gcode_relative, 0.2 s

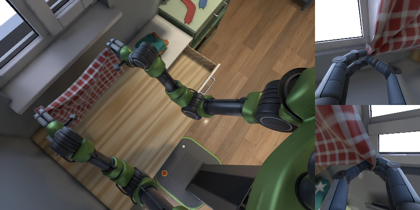R 725 -139 1180, 97 -1 -26, 26 0 97, 0, tips 0 -3 141, 12 5 145, -12 4 144. L 727 255 1179, 97 0 -26, -25 17 -95, 0, tips 0 2 140, 12 -9 145, -12 -2 143. Base. Camera 285 133 1918, 15 -24 -96, -79 -61 3

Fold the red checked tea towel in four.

G4 P0
